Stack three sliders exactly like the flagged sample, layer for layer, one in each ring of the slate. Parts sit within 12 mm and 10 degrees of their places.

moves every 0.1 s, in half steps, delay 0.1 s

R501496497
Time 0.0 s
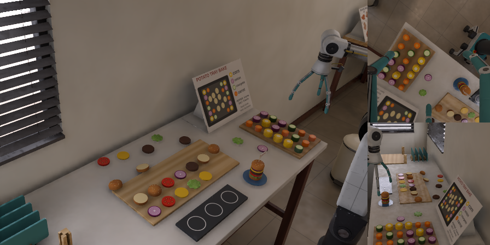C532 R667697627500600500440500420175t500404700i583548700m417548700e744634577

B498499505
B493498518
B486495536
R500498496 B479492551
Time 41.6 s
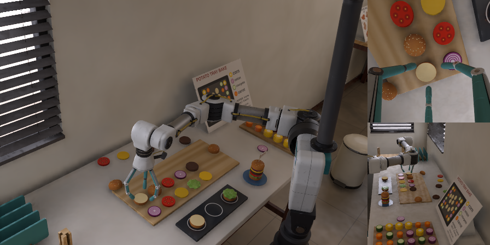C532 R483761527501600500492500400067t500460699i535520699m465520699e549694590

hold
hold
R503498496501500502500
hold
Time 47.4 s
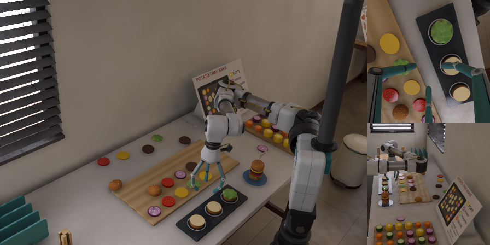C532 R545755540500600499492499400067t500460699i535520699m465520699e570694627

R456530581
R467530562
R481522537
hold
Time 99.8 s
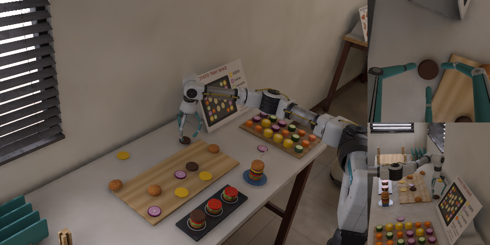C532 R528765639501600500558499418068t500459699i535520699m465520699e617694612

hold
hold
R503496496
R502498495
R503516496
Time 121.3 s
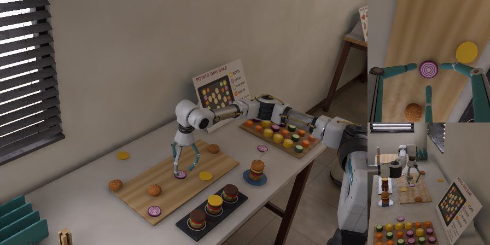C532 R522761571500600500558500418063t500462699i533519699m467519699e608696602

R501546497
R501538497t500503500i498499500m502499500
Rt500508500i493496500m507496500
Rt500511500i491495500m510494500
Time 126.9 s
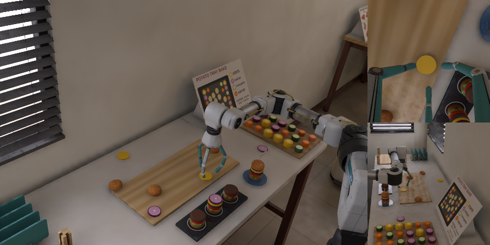C532 R550760569500600499558499418067t500460699i534520699m465520699e626698619

hold
hold
hold
R501520497
R501538497
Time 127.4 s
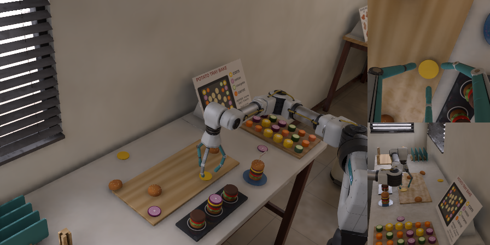C532 R550761571500600500558500418067t500460699i534520699m465520699e627699620

R501546497502498499500
R501538497
R501524497
hold
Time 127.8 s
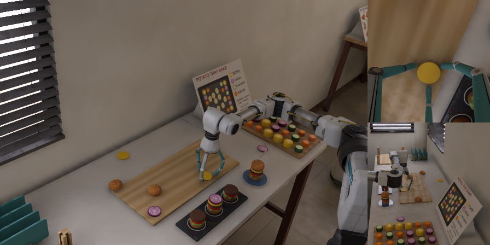C532 R550768571500600500558500419067t500460699i534520699m465520699e627702619

hold
Rt500502501i498499501m502499501
Rt500508501i493496501m507496501
Rt500502500i499500500m501500500
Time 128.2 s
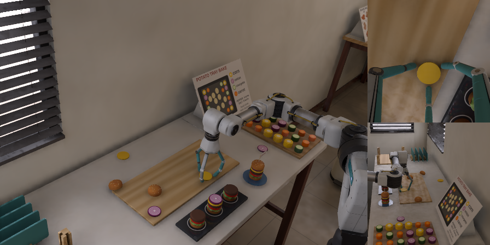C532 R549768571500600500559500419067t500460700i535520699m466520699e627702619

Rt500503499i495497499m505497499
Rt500503499i495497499m505497499
hold
hold
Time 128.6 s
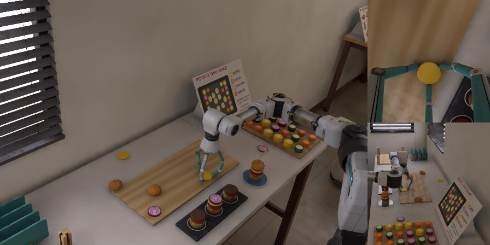C532 R549769571500600500559500419056t500465699i530517699m471517698e627702619

hold
R504502498
R504496498e504492503
R504486498
R502466499
R501448497t500502500i497499500
R501454497
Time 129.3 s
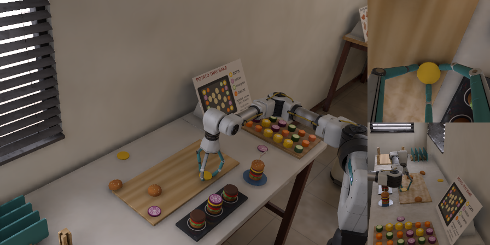C532 R550767571500600500559500419054t500466699i529517699m471516699e627701619

R503470496
Ri498498500m503499500
hold
R501496497
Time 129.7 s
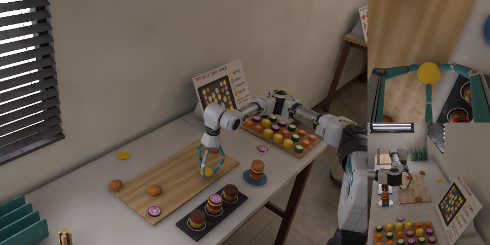C532 R550762571500600501559500419054t500467699i529517699m471516699e627698619

hold
R502494495m502499500
R511480486
R523462470m502498500
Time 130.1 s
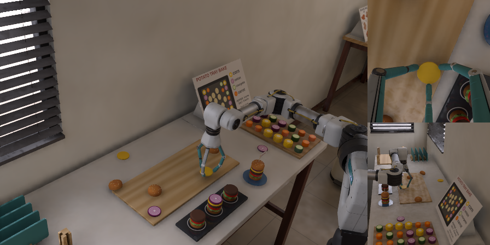C532 R550762571500600500558500419054t500466699i529516699m472517699e627698619

R545452443i497499499
R565452417
R580460398m502499499
R584468389e486486491
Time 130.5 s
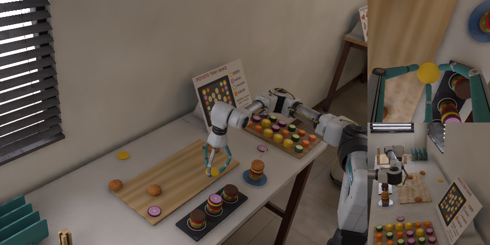C532 R556755562500600501558501419053t500466699i529517699m471516699e627696619

R583482391e483490489
R577494401e482496487
R560512424e486508489
R540524448i499499500e492514493
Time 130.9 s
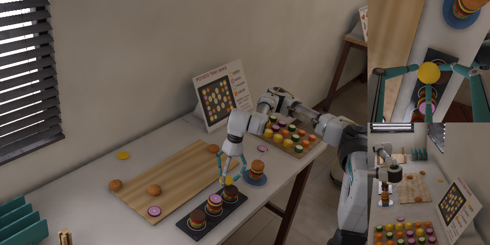C532 R569752546500600501559501419053t500466699i529517699m471516699e624694617

R523526470t500501500m501500500
R510520484t500499500i501500500m499500500
R505510493t500498500i501501500m498501500
Rt500498500i502501500m498501500
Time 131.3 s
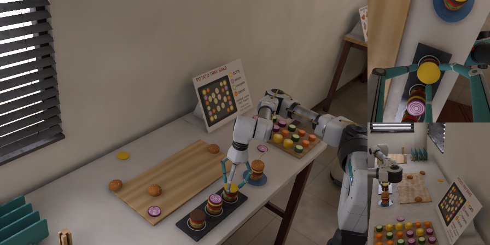C532 R573756541500600501558501419055t500466699i529517699m471516699e622696616

Rt500497500i502502500m498502500
Rt500495500i504503500m496503500
Ri504502500
Rm497502500
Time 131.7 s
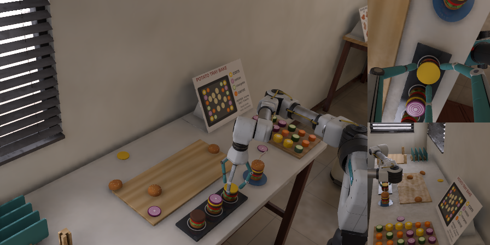C532 R573757541500600501559500419064t500461699i533519699m467519699e622696616

hold
hold
R499476512t500502500i499499500m501499500
R498454530t500505499i494497499m506496499
R500444565t500501500i499500500m501499500
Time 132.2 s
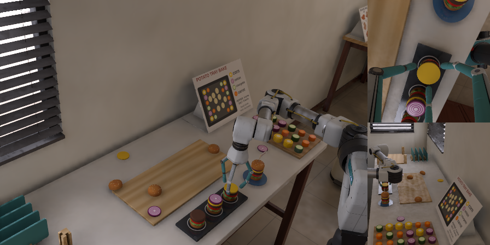C532 R573755542500600501559500419065t500461699i534519699m466520699e622696616

R506452598
R515470625
R524484638m499501501
R537498641
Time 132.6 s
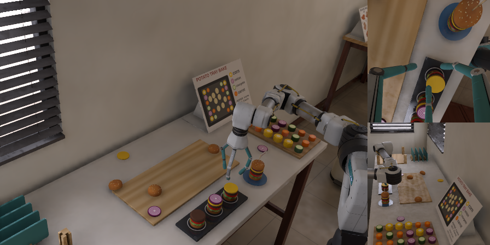C532 R573749557500600500558500419064t500461699i533519699m467519699e631693623

R545508639e626502556
R553514637e632502551
R558518634e635500543
R565520631
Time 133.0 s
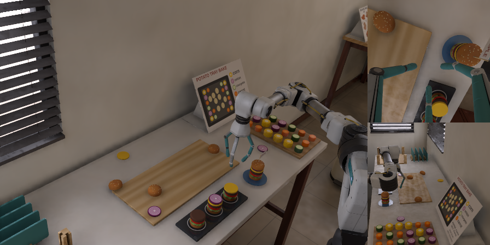C532 R580750579500600500559500419064t500461699i533519699m467519700e650693632

R570522626
R577522622
R580524621
R588524617
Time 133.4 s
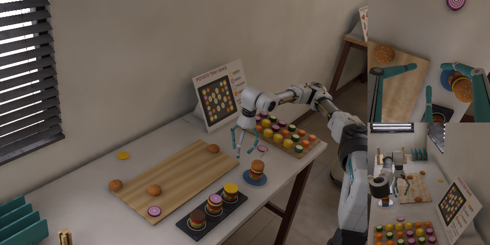C532 R591754600500600500559500419064t500461699i533519699m467519700e671693637

R592526612
R598526607
R602526601
R606524592
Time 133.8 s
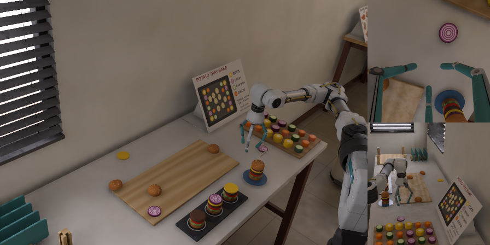C532 R606759618500600500559500419064t500461699i533519699m467519700e693692637

R607524580
R596522563e604484471
R579520544
R551514525
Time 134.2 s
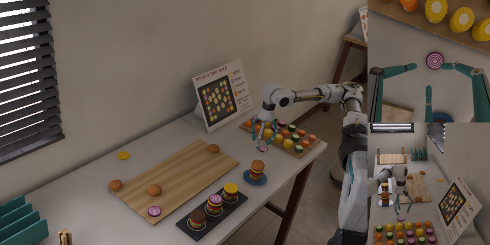C532 R622763630500600500558500419064t500461699i533519699m467519700e712688633

hold
hold
hold
hold
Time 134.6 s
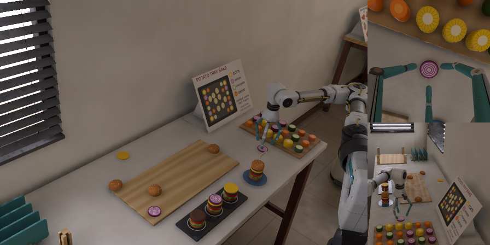C532 R626764633500600500559500419064t500461699i533519699m467519700e718688630

R503518496
R503536496
R503544496
R501538497t500503500i498499500m503498499
Rt500508500i493496500m508495499
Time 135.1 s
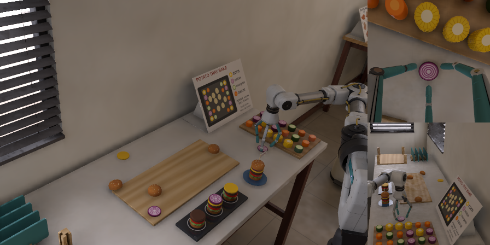C532 R627769633500600500559500419064t500461699i533519699m467519700e718688630

Rt500512500i490494500m510494500
Rt500503500i496497500m504498500
Rt500502499i496498499m504498499
hold
